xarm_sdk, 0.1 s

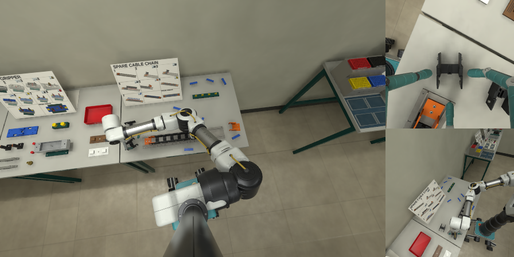R 448 272 52, 0 0 -100, 98 -21 0, 75, tips 0 -44 199, 38 22 200, -37 22 199. Base. Camera 35 -17 1094, 34 -10 -93, -28 -96 0
arm.set_servo_cartesian([447.9, 271.7, 52.1, -180.0, 0.0, 78.0])
arm.set_gripper_position(363)
arm.move_thumb(0.0, -43.7, 199.4)
arm.move_index(38.2, 22.0, 199.7)
arm.move_middle(-37.5, 21.9, 199.4)
base.move(0.0, 0.0, 0.0)

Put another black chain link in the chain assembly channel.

arm.set_servo_cartesian([448.0, 271.7, 48.2, -180.0, 0.0, 78.0])
arm.set_gripper_position(361)
arm.move_thumb(0.0, -43.9, 200.1)
arm.move_index(38.0, 21.9, 199.7)
arm.move_middle(-37.2, 21.7, 199.4)
